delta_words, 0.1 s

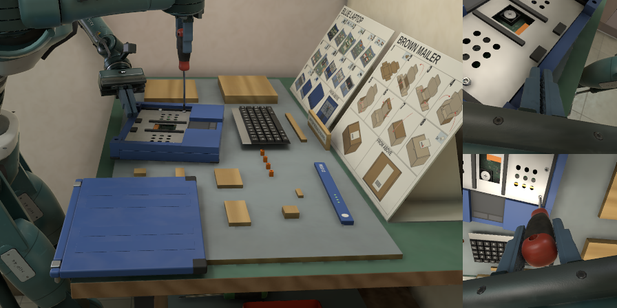R -104 301 1442, 0 100 1, -42 -1 91, 33. L -229 457 1399, 34 56 -75, -91 0 -41, 3. Base. Camera 506, 1 37 93, 100 -3 0

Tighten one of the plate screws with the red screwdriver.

R right 1 ccw 29 close 15 L left 1 down 6 away 2 tipaway 1 tipleft 1 open 3 B500500500
